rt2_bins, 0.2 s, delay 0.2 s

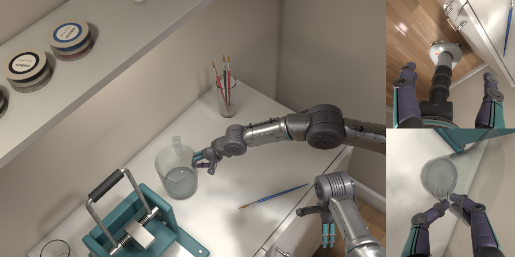R 563 -285 934, 65 -12 -75, 74 -13 67, 0, tips 0 -6 95, 8 4 96, -8 5 97. L 273 -41 1006, 0 0 -100, 0 -100 0, 83, tips 0 50 96, 8 -49 97, -8 -49 97. Camera 491 407 2005, 6 -61 -79, -99 4 -10

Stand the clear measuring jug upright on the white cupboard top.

0 128 128 127 128 128 128 255 128 128 128 128 128 128 128 128 128 128 128 128 128 128 128 0 128 128 128 128 128 128 128 128 128
